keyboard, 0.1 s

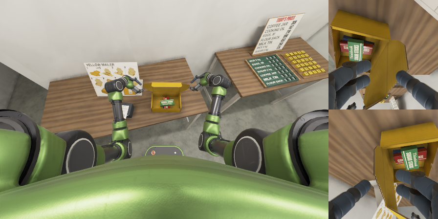R 213 680 505, -56 80 19, -18 10 -98, 34, tips 0 -26 146, 12 25 146, -12 25 147. L -172 680 485, 55 80 24, -27 -10 96, 34, tips 0 26 145, 12 -25 147, -12 -25 147. Base. Head 0 66. Camera 910, 0 91 41, 100 0 0

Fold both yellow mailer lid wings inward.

R> d1 L> d1 B 0 -1 0.0
